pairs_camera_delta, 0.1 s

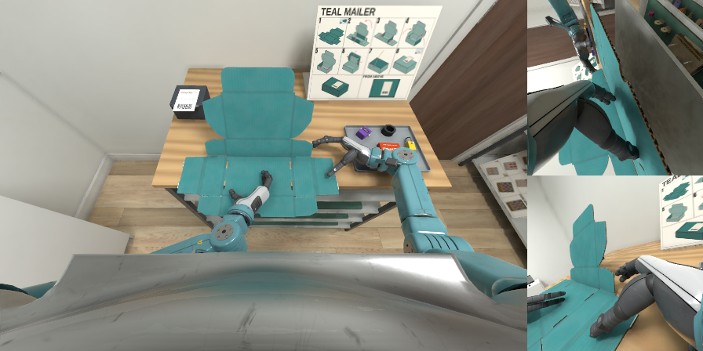R 197 -59 615, -89 39 23, -32 -90 30, 96, tips 15 -12 123, 21 106 124, 3 102 126. L -49 27 590, -37 -43 82, -89 43 -17, 96, tips 15 9 123, 22 -103 125, 4 -106 125. Base. Head 0 62. Camera 548, 0 -47 -88

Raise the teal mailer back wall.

R: position x=+22 y=+25 z=-13 rotation rx=+4.0 ry=-1.6 rz=+5.4 thumb thumb_x=+0 thumb_y=+0 thumb_z=+0 index index_x=+0 index_y=+0 index_z=+1 middle middle_x=+1 middle_y=+5 middle_z=-1 | L: position x=-4 y=+6 z=+8 rotation rx=-1.4 ry=-1.4 rz=+0.3 grip=-12 thumb thumb_x=+6 thumb_y=-2 thumb_z=+0 index index_x=+5 index_y=+13 index_z=+2 middle middle_x=+0 middle_y=+0 middle_z=+0
